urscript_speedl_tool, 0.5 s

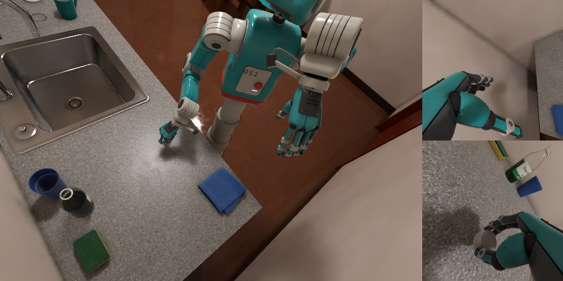R 1 743 413, -1 100 0, -76 0 -65, 22, tips 9 14 82, 16 45 83, 4 47 83, -6 28 37, -14 27 34. L 196 299 207, 0 100 0, 11 0 99, 63, tips 10 8 81, 14 -69 82, 3 -70 83, -8 -70 80, -19 -69 68. Camera 787, 19 85 50, 98 -22 0

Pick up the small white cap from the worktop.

speedl(in_tool([0.145, -0.081, 0.033, 0.00, 0.01, -0.02]), a=5) # right
rq_move(227) # right
set_thumb([0.002, 0.002, -0.004]) # right
set_index([0.000, -0.003, -0.002]) # right
set_middle([0.000, -0.002, 0.000]) # right
set_ring([0.000, 0.000, 0.000]) # right
set_little([0.000, 0.000, 0.000]) # right
speedl(in_tool([0.000, 0.000, 0.000, 0.00, 0.00, 0.00]), a=5) # left
rq_move(0) # left
set_thumb([0.000, 0.000, 0.000]) # left
set_index([0.000, 0.000, 0.000]) # left
set_middle([0.000, 0.000, 0.000]) # left
set_ring([0.000, 0.000, 0.000]) # left
set_little([0.000, 0.000, 0.000]) # left
